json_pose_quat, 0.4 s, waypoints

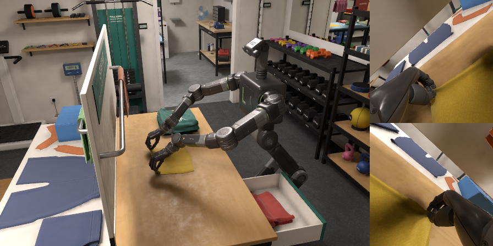R 656 -148 834, 20 0 -98, 98 -1 20, 0, tips 15 48 123, 21 62 125, 4 60 125, -12 55 120, -27 59 109. L 661 87 836, 20 0 -98, -98 2 -20, 1, tips 15 -43 124, 22 -59 126, 4 -59 125, -12 -50 119, -28 -56 109. Base. Camera 780 1541 1837, -18 -88 -44, -98 22 -3
{"right": {"position": [0.656, -0.148, 0.834], "rotation": [0.070, 0.709, 0.699, 0.070], "gripper": 0.000, "thumb": [0.015, 0.048, 0.123], "index": [0.021, 0.062, 0.125], "middle": [0.004, 0.060, 0.125], "ring": [-0.012, 0.055, 0.120], "little": [-0.027, 0.059, 0.109]}, "left": {"position": [0.661, 0.087, 0.836], "rotation": [0.071, -0.698, 0.709, -0.070], "gripper": 0.001, "thumb": [0.015, -0.043, 0.124], "index": [0.022, -0.059, 0.126], "middle": [0.004, -0.059, 0.125], "ring": [-0.012, -0.050, 0.119], "little": [-0.028, -0.056, 0.109]}, "base": [0.000, 0.000, 0.000]}

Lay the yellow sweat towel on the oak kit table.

{"right": {"position": [0.661, -0.147, 0.827], "rotation": [0.057, 0.710, 0.700, 0.057], "thumb": [0.020, 0.075, 0.107], "index": [0.020, 0.044, 0.118], "middle": [0.004, 0.053, 0.122], "ring": [-0.012, 0.056, 0.120], "little": [-0.027, 0.059, 0.110]}, "left": {"position": [0.666, 0.087, 0.828], "rotation": [0.057, -0.699, 0.710, -0.056], "gripper": 0.000, "thumb": [0.019, -0.074, 0.107], "index": [0.020, -0.039, 0.117], "middle": [0.004, -0.051, 0.121], "ring": [-0.012, -0.050, 0.120], "little": [-0.028, -0.055, 0.109]}}
